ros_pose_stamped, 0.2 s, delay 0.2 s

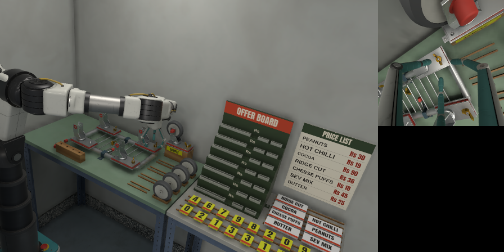R 637 -308 84, 25 15 -96, -83 -48 -29, 59, tips 0 -36 199, 31 18 199, -31 18 199. Base. Camera -636 -1120 981, 81 39 -45, 49 -86 13
pose: {position: {x: 0.6367, y: -0.3084, z: 0.0840}, orientation: {x: -0.858, y: 0.492, z: -0.073, w: 0.127}}
gripper: {position: 0.0595}
thumb: {thumb_x: 0.0000, thumb_y: -0.0363, thumb_z: 0.1991}
index: {index_x: 0.0315, index_y: 0.0181, index_z: 0.1990}
middle: {middle_x: -0.0310, middle_y: 0.0180, middle_z: 0.1991}
base: {forward: 0.0000, left: 0.0000, turn_left: 0.000}

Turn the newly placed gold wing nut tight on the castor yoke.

pose: {position: {x: 0.6400, y: -0.3105, z: 0.0583}, orientation: {x: -0.859, y: 0.491, z: -0.074, w: 0.128}}
gripper: {position: 0.0597}
thumb: {thumb_x: 0.0000, thumb_y: -0.0364, thumb_z: 0.1991}
index: {index_x: 0.0307, index_y: 0.0177, index_z: 0.1989}
middle: {middle_x: -0.0304, middle_y: 0.0176, middle_z: 0.1991}
base: {forward: 0.0001, left: -0.0001, turn_left: 0.000}
